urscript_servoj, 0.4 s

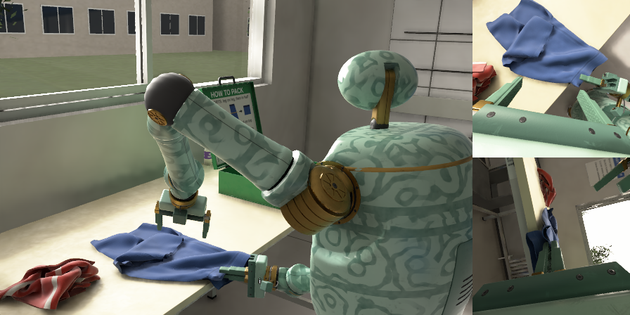R joints 1 -1 -39 89 48 10 -147, 450 70 21, 85 52 -1, 1 0 100, 3. L joints -37 147 22 121 87 -19 33, 490 189 179, 39 -31 -87, -78 -62 -13, 109. Torso joints 332. Base. Camera -353 922 684, 65 -72 -27, -74 -68 3
servoj([0.0143, -0.0110, -0.6751, 1.5552, 0.8458, 0.1772, -2.5670]) # right
rq_move(248) # right
servoj([-0.6459, 2.5621, 0.3923, 2.1154, 1.5208, -0.3328, 0.5784]) # left
rq_move(3) # left
set_torso([0.332])
set_base([0.000, 0.000, 0.0000])

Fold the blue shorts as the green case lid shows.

servoj([-0.0068, 0.0076, -0.6352, 1.5812, 0.8970, 0.2117, -2.6275]) # right
rq_move(255) # right
servoj([-0.7571, 2.5594, 0.5471, 2.0308, 1.6550, -0.4232, 0.4430]) # left
set_base([-0.004, -0.001, 0.0606])
